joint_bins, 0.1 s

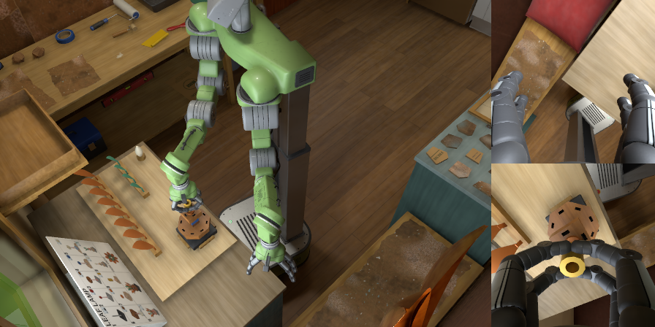R joints -51 6 71 34 58 -145 -55, 384 185 216, -1 -1 -100, -96 28 0, 0, tips 18 -8 131, 18 5 131, -18 7 131, -18 -6 132. L joints 65 -42 84 73 133 130 -152, 237 536 188, 8 18 -98, 77 -64 -5, 126, tips 18 74 147, 18 -74 147, -18 -74 147, -18 74 147. Torso joints 828. Base. Camera 502 1039 1540, -23 -56 -80, -88 46 -6

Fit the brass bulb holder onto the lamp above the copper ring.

128 128 128 128 128 128 128 0 128 128 128 128 128 128 128 128 128 128 128 128 128 128 128 128 128 128 128 255 128 128 128 128 128 128 128 128 128 128 128 128 128 128 128 128
